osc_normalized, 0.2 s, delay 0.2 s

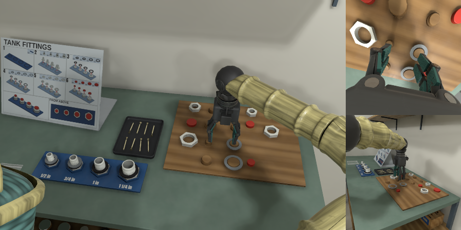R 748 -313 72, 0 0 -100, -1 -100 0, 68. Base. Camera -39 -262 869, 73 11 -67, 14 -99 -1

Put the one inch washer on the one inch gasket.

[0.018, -0.061, -0.025, 0.000, 0.000, 0.000, -0.21, 0.000, 0.000, 0.000]
